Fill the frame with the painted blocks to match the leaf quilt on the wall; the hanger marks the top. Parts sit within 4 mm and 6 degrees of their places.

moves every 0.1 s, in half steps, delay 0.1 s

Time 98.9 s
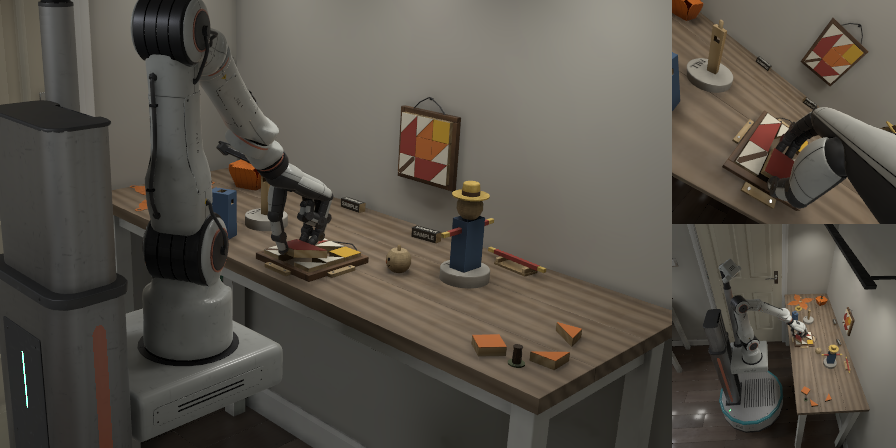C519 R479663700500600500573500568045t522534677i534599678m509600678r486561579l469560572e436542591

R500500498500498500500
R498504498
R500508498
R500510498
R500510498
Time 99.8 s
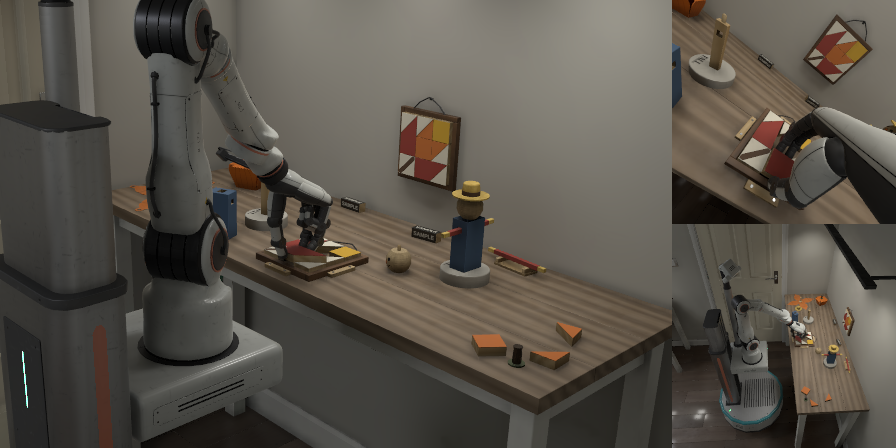C519 R479667699500600500573500569045t522534677i534599678m509600678r486561579l469560572e437542593

hold
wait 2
Rt501507499i499496499m500496499
Rt500502500i500499500m500499500
Rt500499500i500501500m500501500
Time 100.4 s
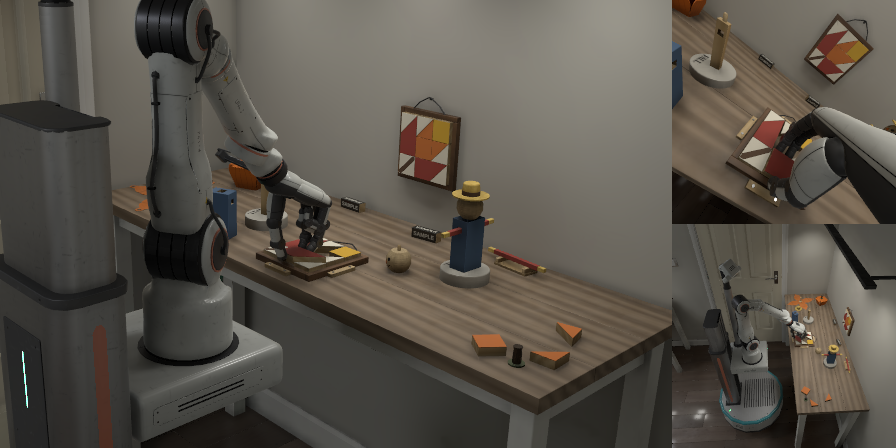C519 R478667700500600500573500569045t523533677i534600678m509600678r486561579l469560572e437542593

Rt500499500i500502500m500502500
Rt500498500i500502500m500502500
Rt500498500i500503500m500503500
Rt500497500i500504500m500503500r500499502l500499502
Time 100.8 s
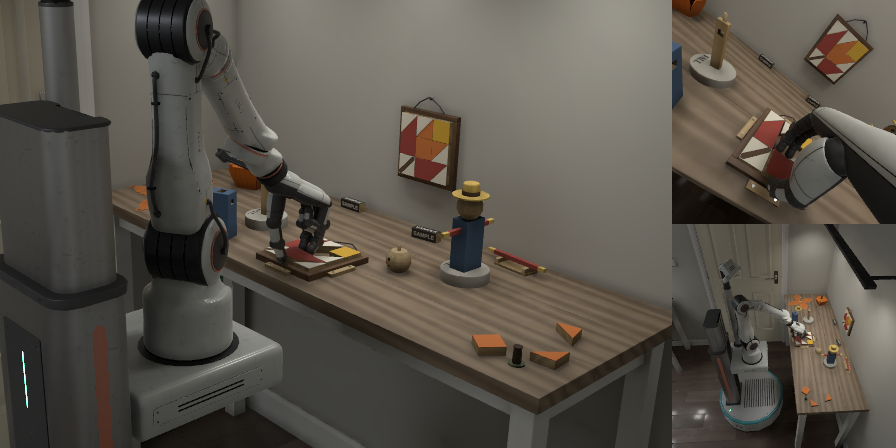C519 R478667700500600500573500569049t522531677i534602678m509602678r486561579l469560572e437542593

Ri500503500r500498506l501498505
Rt499498500r500496506l502496506
Rr500500507l501498507
Rr500499504l500499504
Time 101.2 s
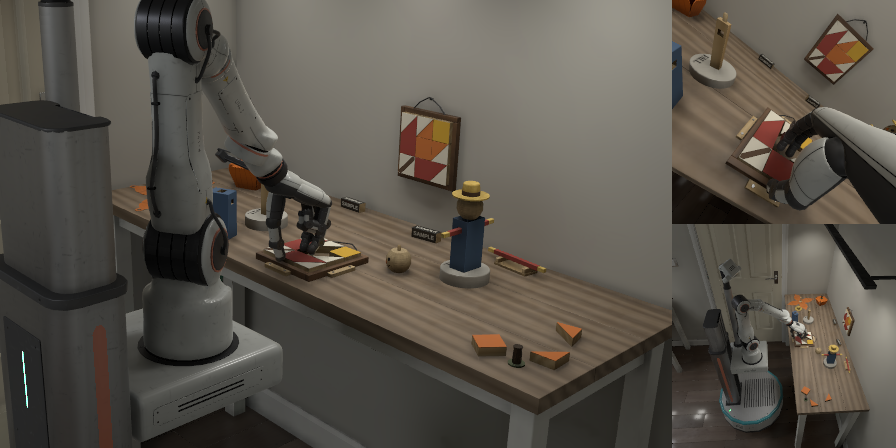C519 R478667700500600500573500569055t522529677i534605678m509605678r486558585l470556577e437542593

Rl500500502
Rr500500503l500500502
Rr500500503l501500502
Rl501500502
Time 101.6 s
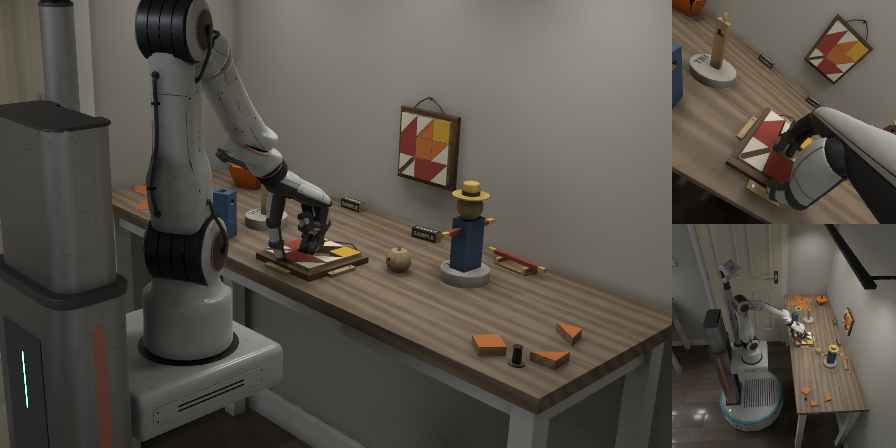C519 R478667700500600500573500569055t521528677i534605678m509605678r486558590l469556581e437542593

R500492498t500505500i500495500m500496500r500499504l501499503
R500474498t500506500i500494500m500495500
R508452494502500500500i500494500m500495500l500500502
R531434480506504498500t500501500i500498500m500499500
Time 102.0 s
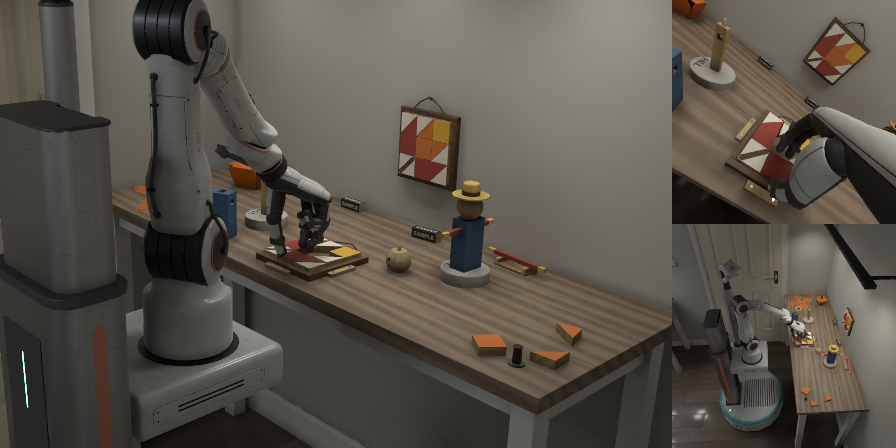C519 R479662699500600501573499569045t522533677i534599678m509600678r486557594l470555584e436542589

R558430463510506495500t500505499i499497499m500498499r500500498l500501499
R579444445510510493500t499500500i500499500m500500501r499500500l501500500
R595454437510512491500t500504499i500497499m500498499r500500499l500500499
R598466434510514491500t500506498i500496499m500496499r500501496l500500497
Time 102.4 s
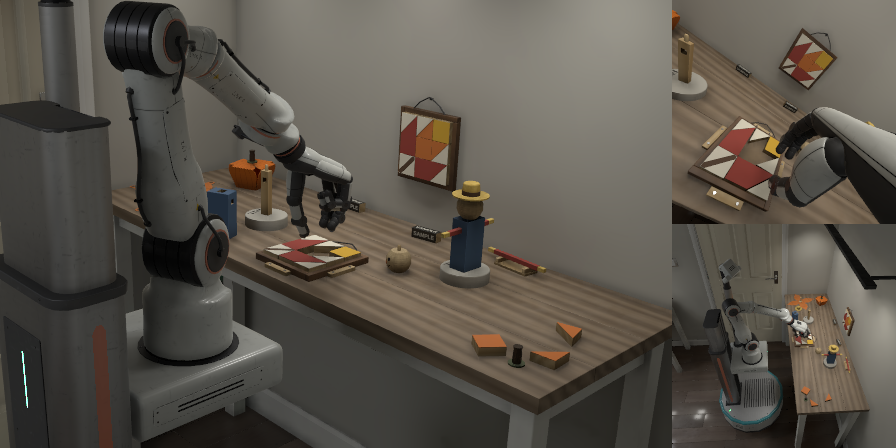C519 R495649690505600508577491564041t521536676i534597678m509599678r486557593l470556584e427545576

R604472430508514492500t500499500i500501500m500499500r500500501l500500501
R602480432504514492500t500498501i500502501m500500501
R604484432501514490500r500500503
R604488432499516490500
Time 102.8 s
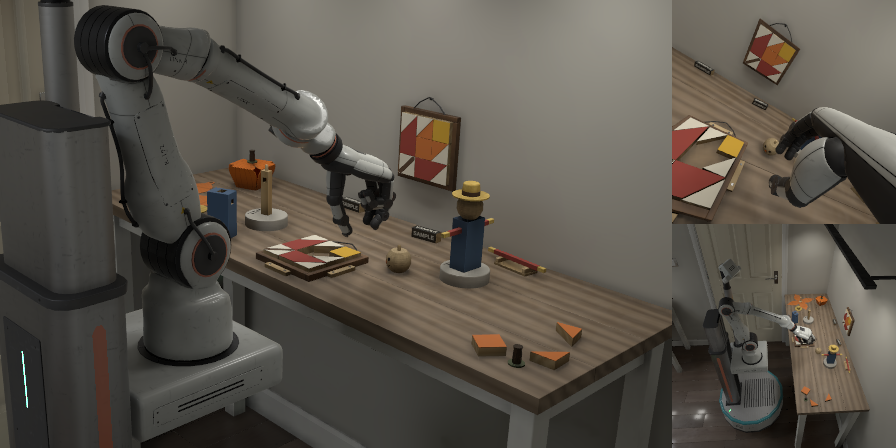C519 R517644676511599513582484555041t521536677i534598678m509598678r486557594l470556585e419546579

R606490430500516492500
R606492430498514494500
R608494428498514494500
R608500428496514496500
